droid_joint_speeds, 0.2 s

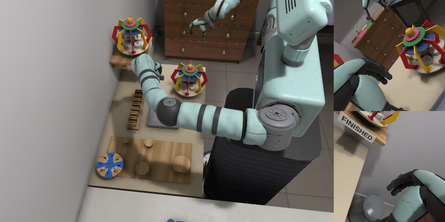R joints 11 115 -31 132 63 -48 95, 371 -421 238, 0 0 -100, 96 -29 0, 60, tips 13 3 104, 17 76 105, 4 75 106. L joints 86 20 -81 63 132 -58 -30, 499 -103 211, -2 -3 -100, 5 100 -3, 61, tips 13 -3 105, 18 -76 105, 3 -76 105. Torso joints 314. Base. Camera 244 674 1082, 15 -56 -81, -97 -25 0

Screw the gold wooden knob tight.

[0.00, 0.03, -0.02, 0.00, 0.00, 0.04, -0.01, 0.25, 0.000, 0.000, 0.000, 0.000, 0.000, 0.000, 0.000, 0.000, 0.000, 0.00, 0.01, 0.00, 0.02, 0.00, 0.01, 0.01, 0.24, 0.000, 0.000, 0.000, 0.000, 0.000, 0.000, 0.000, 0.000, 0.000, 0.000, 0.000, 0.000, 0.00]
